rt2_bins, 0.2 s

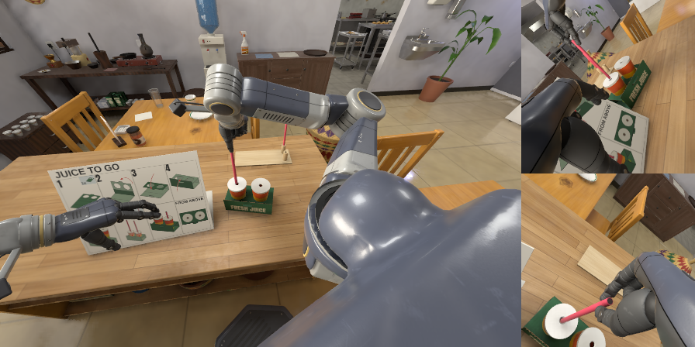R 475 -287 294, 0 0 -100, 79 -61 0, 0, tips 16 36 124, 16 56 125, 6 45 63, -10 43 56, -22 42 51. L 454 36 213, -2 -35 -94, 4 94 -35, 96, tips 15 12 123, 23 -105 124, 6 -106 126, -10 -40 66, -22 -39 59. Base. Head -43 46. Camera 93 -55 625, 51 -47 -72, -68 -73 0

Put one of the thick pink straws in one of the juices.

0 128 128 123 128 128 128 255 128 128 128 128 128 128 128 128 128 128 128 128 128 128 128 128 128 128 128 128 128 0 128 128 128 128 128 128 128 128 128 128 128 128 128 128 128 128 128 128 128 128
